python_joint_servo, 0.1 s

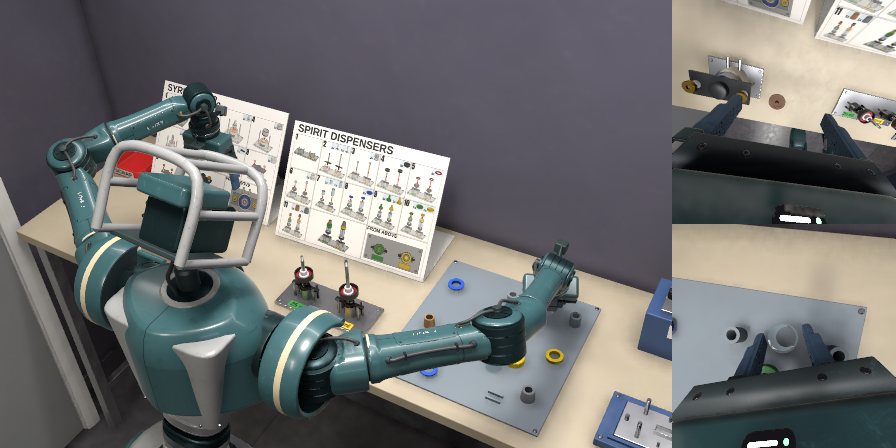R joints 92 52 -114 59 -64 44 -25, 636 -426 915, 46 18 -87, 38 -93 1, 51. L joints 122 57 -108 92 -73 99 -147, 467 334 1121, 0 0 -100, 0 -100 0, 110. Torso joints 410. Base. Camera -631 -781 2175, 64 45 -62, 53 -85 -7
right.servo_j([1.609, 0.914, -1.989, 1.022, -1.124, 0.774, -0.442])
right.gripper.move(0.051)
left.servo_j([2.125, 1.000, -1.878, 1.602, -1.274, 1.726, -2.559])
left.gripper.move(0.110)
torso.move(0.410)
base.move(0.000, 0.000, 0.000)

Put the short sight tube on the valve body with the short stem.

right.servo_j([1.612, 0.915, -1.989, 1.024, -1.125, 0.776, -0.440])
right.gripper.move(0.032)
left.servo_j([2.126, 0.999, -1.878, 1.601, -1.273, 1.727, -2.560])
